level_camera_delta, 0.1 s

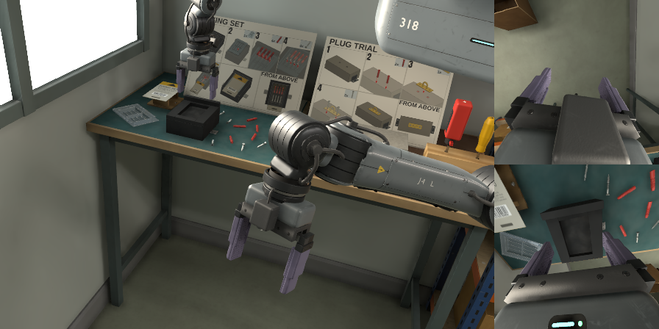R -101 541 1332, 0 100 0, 96 0 -29, 94. L 70 493 532, -15 96 -23, -77 3 64, 94. Base. Camera 659, 5 51 86, 100 -10 0

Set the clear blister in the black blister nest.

R492502499500495500500 L500500500 B500500500
